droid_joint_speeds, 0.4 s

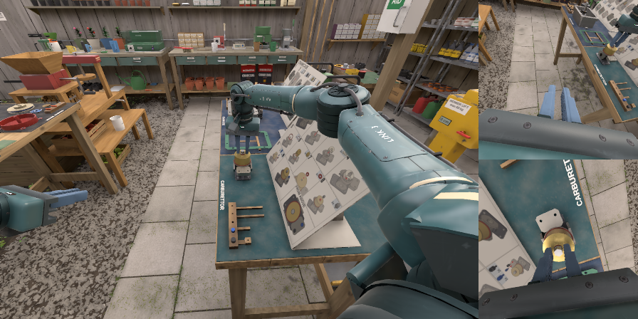R joints 94 34 -107 48 -78 81 -131, 611 -339 106, 0 -1 -100, 58 81 -1, 21. L joints 44 47 -38 115 -117 59 5, 531 127 192, 58 -58 -57, -71 -71 0, 12. Torso joints 433. Base. Camera 105 -42 512, 69 -39 -61, -49 -87 0

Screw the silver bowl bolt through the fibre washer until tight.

[-0.01, 0.01, 0.01, 0.00, 0.00, -0.01, -0.05, 1.00, 0.00, 0.00, 0.00, 0.00, 0.00, 0.00, 0.00, 0.89, 0.000, 0.000, 0.000, 0.000]
